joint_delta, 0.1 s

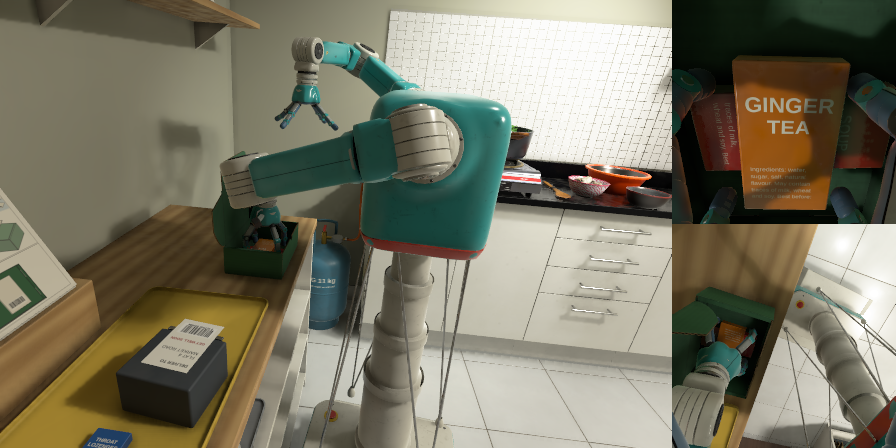R joints 105 72 -78 123 -64 89 92, 351 -220 1141, -1 0 -100, -94 35 0, 126, tips 0 -105 99, 104 0 100, 0 104 100, -104 0 100. L joints 73 8 -80 74 -108 81 132, 406 -44 833, 0 1 -100, 63 77 1, 101, tips 0 57 123, 61 0 123, 0 -57 123, -57 0 123. Torso joints 481. Base. Camera 59 871 1303, 15 -92 -37, -98 -19 7

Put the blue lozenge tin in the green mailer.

Rt500500500i501500499m500502498r499500499 L503503503505502503502500t500500500i496500500m500500500r499500500 B500500500
